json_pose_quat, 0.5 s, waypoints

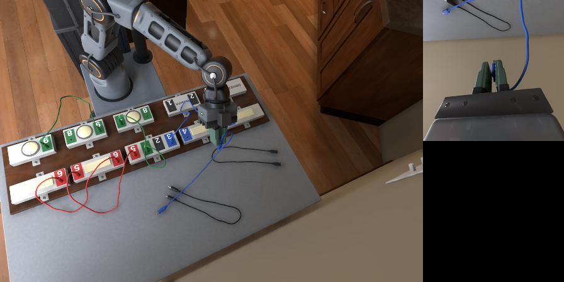R 547 230 240, 61 -16 -77, 4 98 -17, 12. Base. Camera 774 31 867, -33 26 -91, 41 91 11
{"arm": {"position": [0.547, 0.230, 0.240], "rotation": [0.325, -0.010, 0.942, -0.087], "gripper": 0.012}, "base": [0.000, 0.000, 0.000]}

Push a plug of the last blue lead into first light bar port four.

{"arm": {"position": [0.441, 0.349, 0.155], "rotation": [0.273, -0.036, 0.961, -0.004], "gripper": 0.000}}
